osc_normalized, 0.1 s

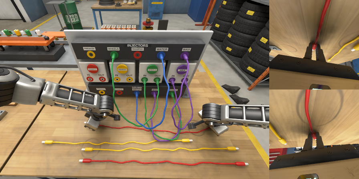R 398 -376 15, 21 -49 -85, 92 39 0, 13. L 413 218 15, 12 52 -85, -98 22 0, 13. Base. Head 0 46. Camera 120 0 555, 70 0 -72, 0 -100 0

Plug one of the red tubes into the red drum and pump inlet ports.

[-0.004, 0.008, 0.094, 0.009, 0.000, 0.013, 1.00, -0.009, 0.005, 0.082, -0.013, -0.002, -0.028, 0.99, 0.000, 0.000, 0.000, 0.000, 0.000]
